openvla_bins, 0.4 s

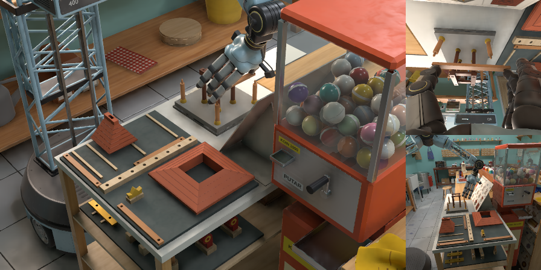R 85 -166 1870, -30 49 82, -75 41 -52, 143, tips 0 -86 176, 30 100 175, 0 80 178, -30 96 176. Camera 2041, -2 -79 -62

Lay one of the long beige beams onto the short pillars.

140 131 150 128 128 128 214 128 128 128 128 128 128 128 128 128 128 128 128
